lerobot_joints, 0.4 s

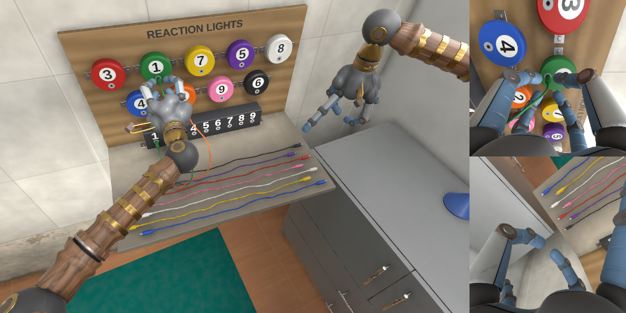R joints 60 86 -83 103 87 -98 33, 674 -373 234, 0 0 -100, 99 17 0, 19, tips 0 -19 163, 146 0 157, 0 19 163, -143 0 160. L joints 45 56 -90 105 -28 -57 -54, 908 134 284, 100 0 0, 0 71 70, 37, tips 0 29 179, 28 0 179, 0 -28 179, -28 0 179. Torso joints 394. Base. Camera 169 184 821, 60 -24 -77, -33 -94 4
{"right_j1.pos": 59.5, "right_j2.pos": 86.5, "right_j3.pos": -83.2, "right_j4.pos": 102.8, "right_j5.pos": 87.4, "right_j6.pos": -97.7, "right_j7.pos": 33.2, "right_grip.pos": 10, "right_thumb_x.pos": 0.0, "right_thumb_y.pos": -19.3, "right_thumb_z.pos": 162.8, "right_index_x.pos": 146.4, "right_index_y.pos": -0.1, "right_index_z.pos": 157.1, "right_middle_x.pos": 0.1, "right_middle_y.pos": 19.4, "right_middle_z.pos": 163.0, "right_ring_x.pos": -143.5, "right_ring_y.pos": 0.0, "right_ring_z.pos": 159.9, "left_j1.pos": 45.5, "left_j2.pos": 56.0, "left_j3.pos": -89.6, "left_j4.pos": 105.2, "left_j5.pos": -27.5, "left_j6.pos": -57.2, "left_j7.pos": -54.4, "left_grip.pos": 19, "left_thumb_x.pos": 0.0, "left_thumb_y.pos": 28.7, "left_thumb_z.pos": 179.1, "left_index_x.pos": 28.3, "left_index_y.pos": -0.2, "left_index_z.pos": 178.9, "left_middle_x.pos": -0.3, "left_middle_y.pos": -28.0, "left_middle_z.pos": 178.7, "left_ring_x.pos": -27.7, "left_ring_y.pos": 0.3, "left_ring_z.pos": 178.6, "t1.pos": 393.9, "forward.pos": 0.0, "left.pos": 0.0, "turn_left.pos": 0.0}

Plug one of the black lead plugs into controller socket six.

{"right_j1.pos": 59.5, "right_j2.pos": 86.5, "right_j3.pos": -83.2, "right_j4.pos": 102.7, "right_j5.pos": 87.4, "right_j6.pos": -97.7, "right_j7.pos": 33.1, "right_grip.pos": 10, "right_thumb_x.pos": 0.0, "right_thumb_y.pos": -19.3, "right_thumb_z.pos": 162.9, "right_index_x.pos": 146.2, "right_index_y.pos": -0.1, "right_index_z.pos": 157.3, "right_middle_x.pos": 0.2, "right_middle_y.pos": 19.5, "right_middle_z.pos": 162.6, "right_ring_x.pos": -146.1, "right_ring_y.pos": 0.0, "right_ring_z.pos": 157.4, "left_j1.pos": 51.7, "left_j2.pos": 53.5, "left_j3.pos": -94.8, "left_j4.pos": 116.1, "left_j5.pos": -28.9, "left_j6.pos": -62.6, "left_j7.pos": -57.1, "left_grip.pos": 28, "left_thumb_x.pos": 0.0, "left_thumb_y.pos": 37.2, "left_thumb_z.pos": 179.1, "left_index_x.pos": 37.6, "left_index_y.pos": -0.2, "left_index_z.pos": 178.6, "left_middle_x.pos": -0.3, "left_middle_y.pos": -37.2, "left_middle_z.pos": 178.5, "left_ring_x.pos": -37.3, "left_ring_y.pos": 0.3, "left_ring_z.pos": 178.8, "t1.pos": 394.1, "forward.pos": -0.4, "left.pos": 0.1, "turn_left.pos": 0.0}
